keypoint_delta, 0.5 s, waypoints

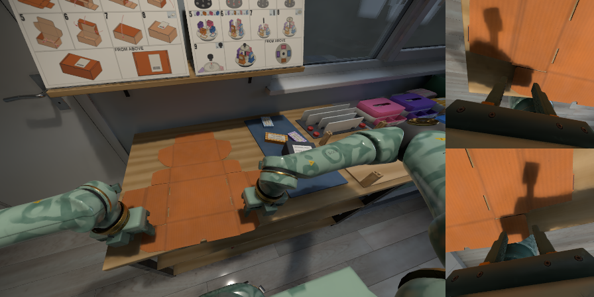R 104 483 187, -10 99 -2, 98 10 19, 50. L -239 487 123, 8 100 2, 98 -8 20, 50. Base. Head -14 46. Camera 527, 0 72 70, 100 0 0

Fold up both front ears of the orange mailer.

R493529493500500501500500501 L512526497501501501501501501 B500500500
